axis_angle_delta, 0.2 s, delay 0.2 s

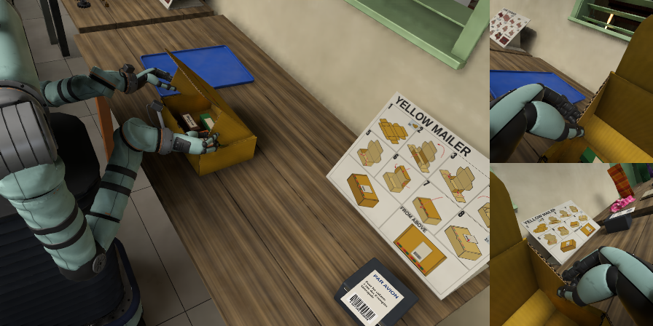R 468 -118 126, 88 36 -30, 38 -93 0, 0, tips 14 33 105, 23 44 106, 4 43 105. L 456 132 126, 80 -50 -34, -53 -85 0, 6, tips 11 -31 106, 20 -50 106, 8 -50 108. Base. Camera 122 -766 776, 41 58 -70, 87 -47 12

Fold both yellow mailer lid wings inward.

right position: 0.0 0.2 -0.1; rotation: -0.14 0.66 0.74 0.8; thumb: -0.1 1.5 -0.6; index: -0.6 -1.3 -0.6; middle: 0.0 -0.3 -0.2
left position: -1.0 1.3 -0.1; rotation: 0.14 0.16 -0.98 17.8; gripper: 2.2; thumb: 0.1 1.1 -0.1; index: -0.1 -1.1 -0.1; middle: -0.1 -0.9 -0.2
